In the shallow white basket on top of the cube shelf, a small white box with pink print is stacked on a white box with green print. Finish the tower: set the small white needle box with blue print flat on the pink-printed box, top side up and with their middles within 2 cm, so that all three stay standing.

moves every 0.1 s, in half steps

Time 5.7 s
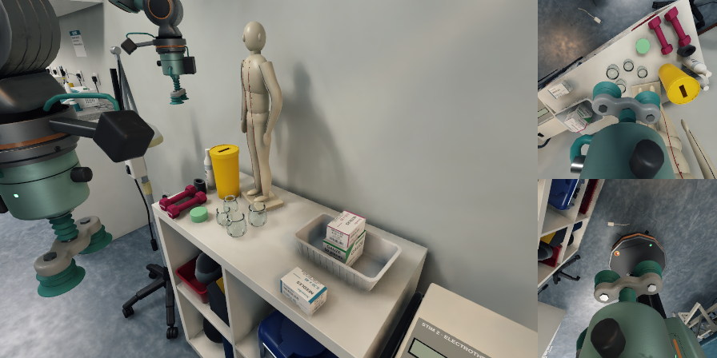C526 R456544295500600499503499400040e410464239 L445530416500600500497500600040e401461357

hold
L508504492500498500500
L521512481498496502500
L538524466496492504500
L555536451496488504500
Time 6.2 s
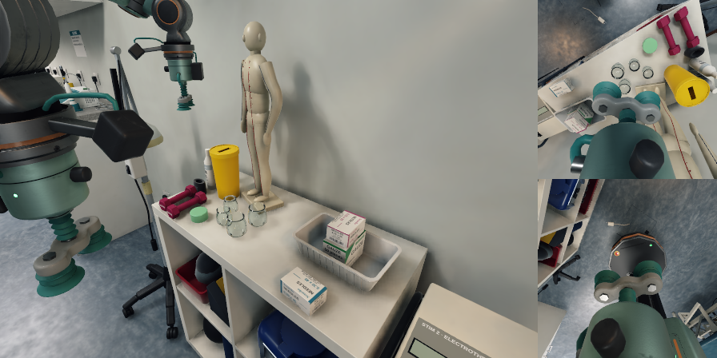C526 R456544295500600499503499400040e410464239 L452534410498600498492501600040e403462357

L565542441494484504500
L567546437492482506500
L567548435490480505500
L567550437490478505500
L567554439490476504500
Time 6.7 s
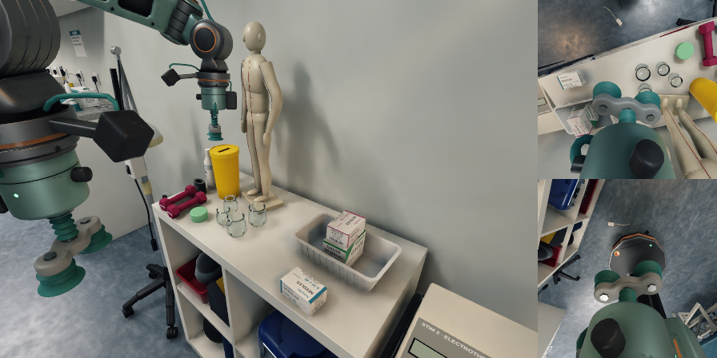C526 R456544295500600499503499400040e410464239 L470547393493599490473508596040e411467361

L565554441488476503500
L565556441488476503500
L563558443488476503500
L563562443488476503500
L563566443488476501500
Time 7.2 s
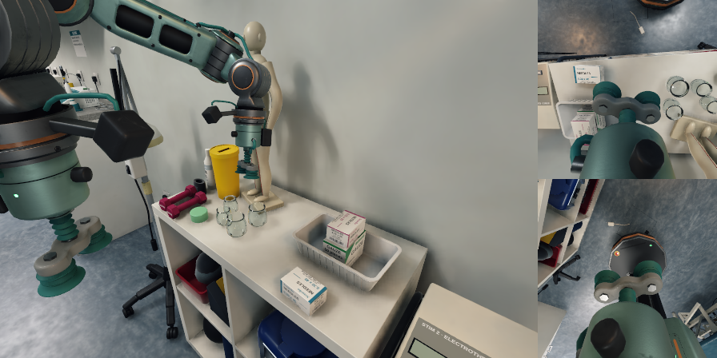C526 R456544295500600499503499400040e410464239 L488564377492597478452516586040e423479370

L559570445488476501500
L557572449488478501500
L554574453488480499500
L552580455490480498500
L546582458492484498500
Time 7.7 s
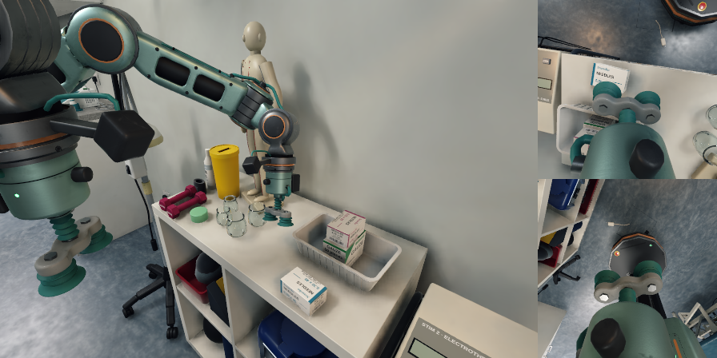C526 R456544295500600499503499400040e410464239 L504584363496594467436523573040e435497374

L542582460494488500500
L534572470496492498500
L523554481498496498500
L512532491
hold
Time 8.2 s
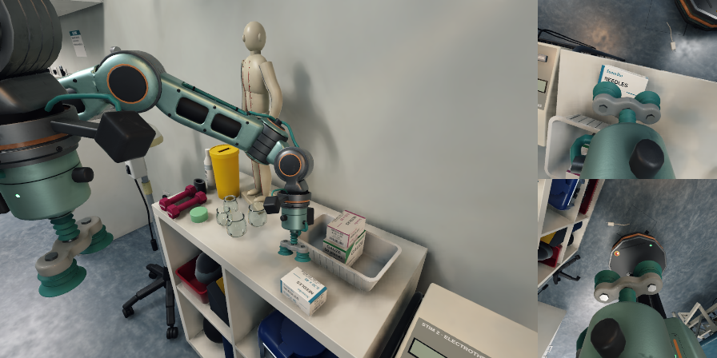C526 R456544295500600499503499400040e410464239 L510599357498593464432525569040e441513373

hold
hold
hold
L514514501
L526530501500502500500
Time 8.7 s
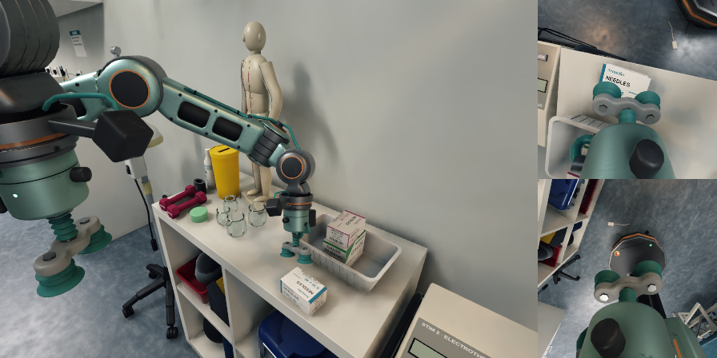C526 R456544295500600499503499400040e410464239 L512601357498593464432525569040e442516373

L524550493
L517562485500502498500
L509554482
L501540484500502498460
L499528488
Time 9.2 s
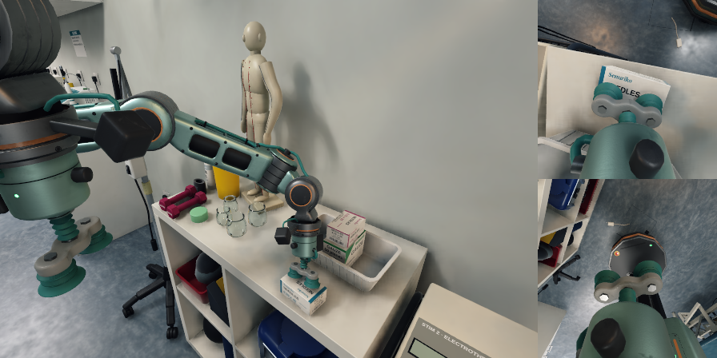C526 R456544295500600499503499400040e410464239 L515614353498593465434525571040e445530372

L498520492
L500512498
L500506500
hold
hold
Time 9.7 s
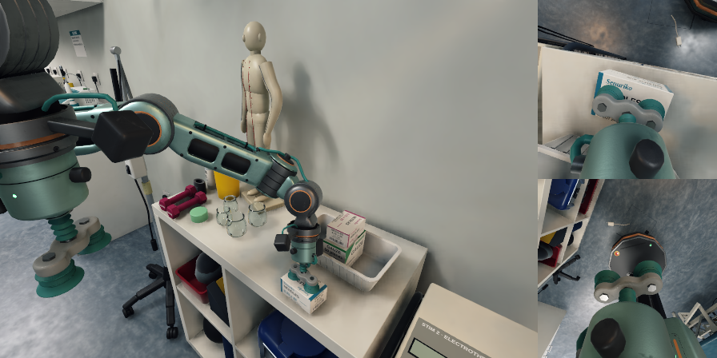C526 R456544295500600499503499400040e410464239 L515616352498594466434524571000e445532370

hold
hold
L500492500
L500476500
L500450500
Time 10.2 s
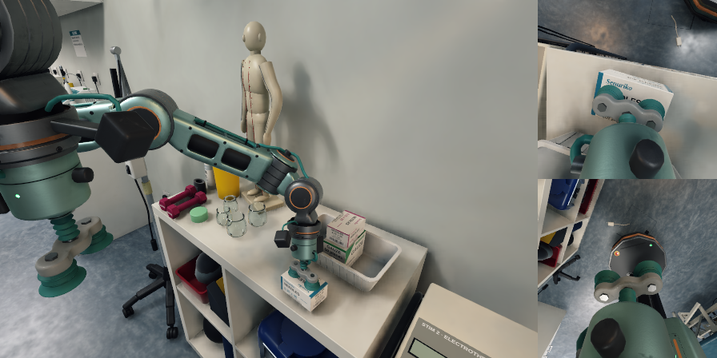C526 R456544295500600499503499400040e410464239 L515613352498594466434524571000e445529370

L498430500494496502500
L498430500494480502500
L500438500496464500500e484432497
L502446502496456500500
L500452502494456502500
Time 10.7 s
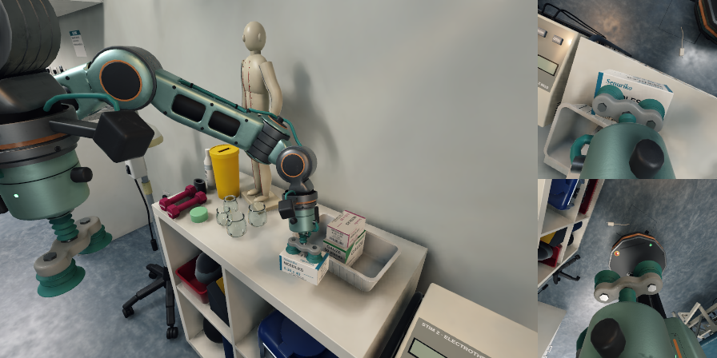C526 R456544295500600499503499400040e410464239 L515595353508594466417525549000e441512370

L502454502494456500500
L504458502496456500500
L504458504496456500500
L506458506496454498500
L509458510498456498500
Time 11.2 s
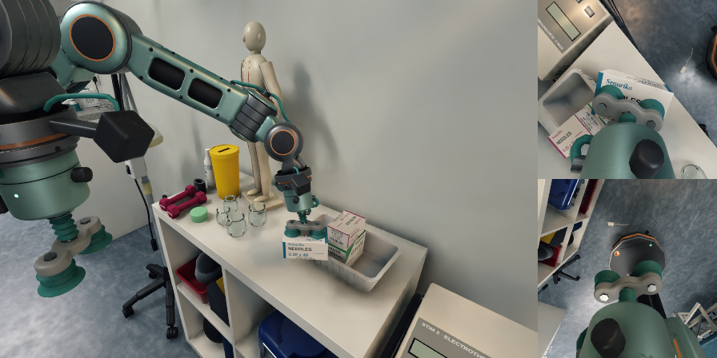C526 R456544295500600499503499400040e410464239 L517583354522593471404525509000e436498369

L513458515498458500500
L519468519496464498500
L521480521498472498500
L515492513498484498500
L506498504
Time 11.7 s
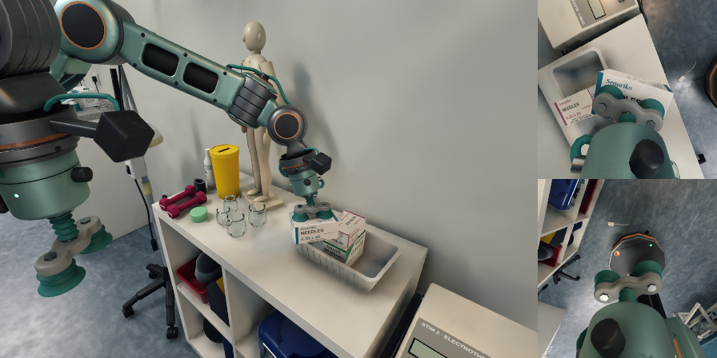C526 R456544295500600499503499400040e410464239 L521577358528593478404525484000e434494369

L500500500498500496500
L500498500
L502498502498500496500
L511500513498494496500
L525502523498484496500
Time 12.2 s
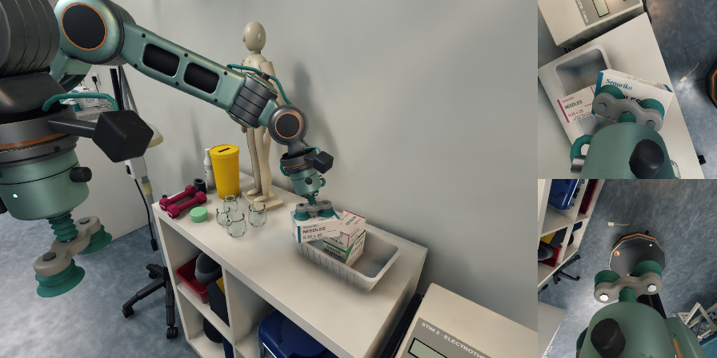C526 R456544295500600499503499400040e410464239 L522577360529593479405526481000e434495370

L538502536498472496500
L548502544498462496500
L550502547498458496500
L550504547498456496500
L552506547498456496500
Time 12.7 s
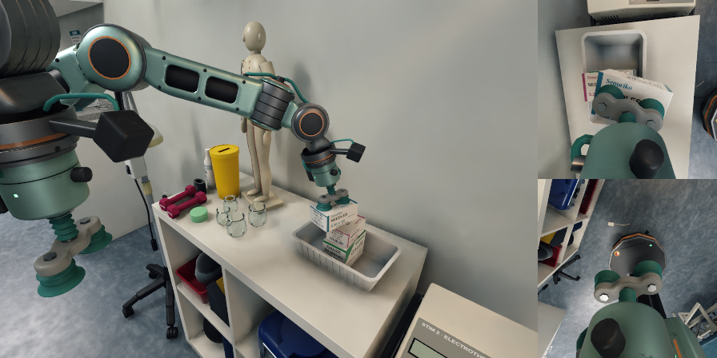C526 R456544295500600499503499400040e410464239 L535578372535593491419525448000e439505371

L552510549500458496500
L546518542500466496500
L536526532500476496500
L521528517500486494500
L510524506
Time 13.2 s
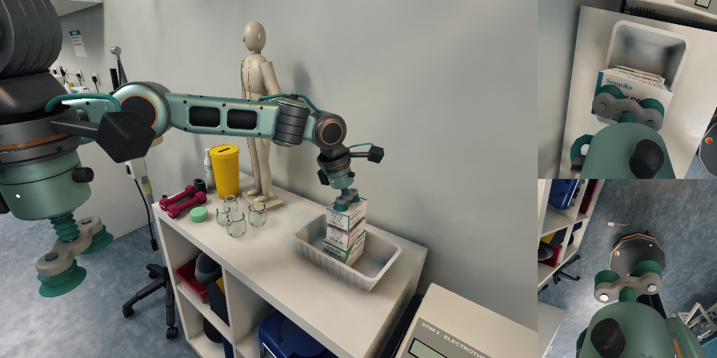C526 R456544295500600499503499400040e410464239 L544584380536593499434525430000e444526370

L504516502
L502512502
R500500500 L504508500
L504506500502500496500
hold
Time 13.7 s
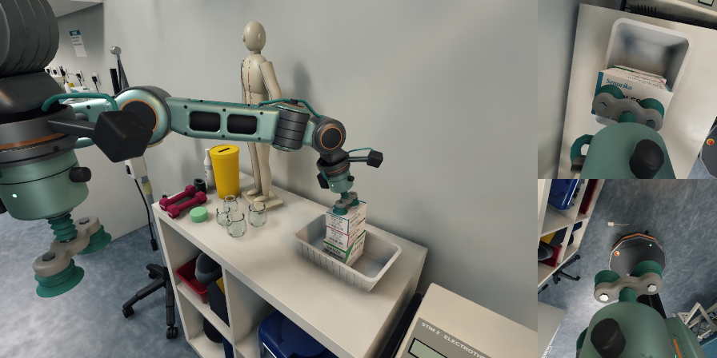C526 R456544295500600499503499400040e410464239 L544586380536593500434526430000e445528370

L504504500500500496500
hold
hold
L504506502502500498530
hold
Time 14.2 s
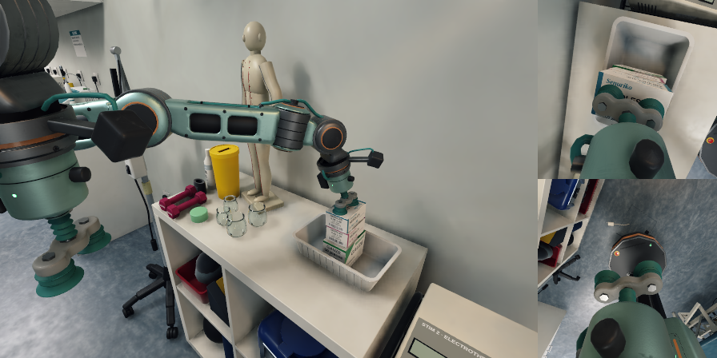C526 R456544295500600499503499400040e410464239 L544586380535594500433526430000e445529370

hold
hold
hold
hold
L502502500
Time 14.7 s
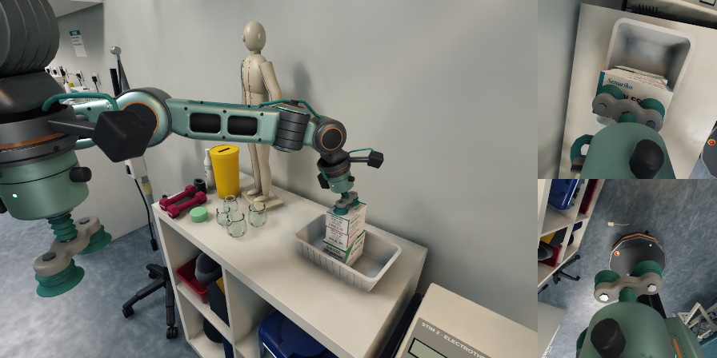C526 R456544295500600499503499400040e410464239 L544586380537593500434526430040e445528370

L500498500
L496492500
L490478500
L484462499
L478442499
